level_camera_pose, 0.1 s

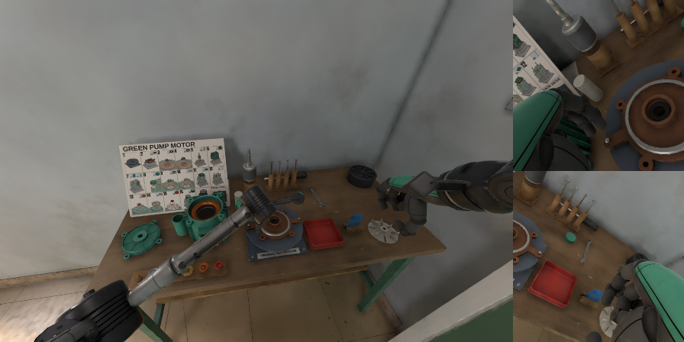R 277 317 260, 0 100 0, -4 0 100, 18, tips 17 24 107, 17 70 108, 6 44 74, -10 41 66, -22 39 59. L -5 488 390, 0 100 1, 21 1 -98, 49, tips 15 -15 125, 24 -79 125, 6 -79 126, -10 -40 64, -21 -40 58. Base. Camera 632, 0 59 81, 100 1 0
R569579315500600500496500600018t500500500i500500500m500500500r500500500l500500500 L499622348500600501521501402049t500500500i500500500m500500500r500500500l500500500 B500500500

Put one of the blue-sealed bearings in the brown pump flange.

R569579315500600500496500600019t500499500r500500499l500500499 L488622339500600501526501403050t500501500r500500501l500500501
